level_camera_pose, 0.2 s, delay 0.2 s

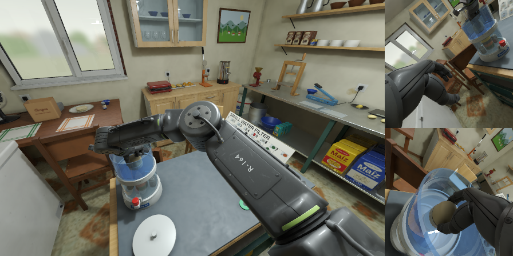R -241 433 435, 0 100 0, 20 0 98, 49, tips 12 9 104, 20 71 105, 5 70 105, -9 34 48, -18 34 43. L -489 408 125, -1 95 31, 2 31 -95, 40, tips 12 -13 104, 20 -66 105, 5 -65 105, -9 -33 56, -18 -32 50. Base. Head -26 32. Camera 668, 0 53 85, 100 0 0
R440608359500600500520500598049t500500500i500500500m500500500r500500500l500500500 L378602281499595531502531405040t500500500i500500500m500500500r500500500l500500500 B500500500 E500500

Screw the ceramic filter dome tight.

R440608359500600500517500599052t500499500i500502500m500502500
